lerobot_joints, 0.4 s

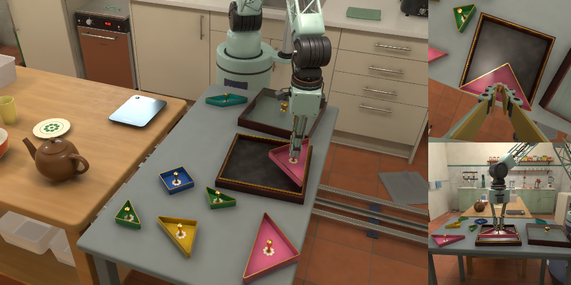R joints -30 42 87 -1 51 105, 777 422 107, 0 -1 -100, -97 -26 1, 14. Torso joints 52. Camera 1854 556 892, -75 -29 -59, -37 93 1
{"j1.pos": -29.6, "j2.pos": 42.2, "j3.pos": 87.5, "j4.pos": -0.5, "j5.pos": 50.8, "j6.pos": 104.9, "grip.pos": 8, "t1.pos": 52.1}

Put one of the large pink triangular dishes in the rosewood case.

{"j1.pos": -29.5, "j2.pos": 42.4, "j3.pos": 88.0, "j4.pos": -0.1, "j5.pos": 49.6, "j6.pos": 104.9, "grip.pos": 0, "t1.pos": 52.2}
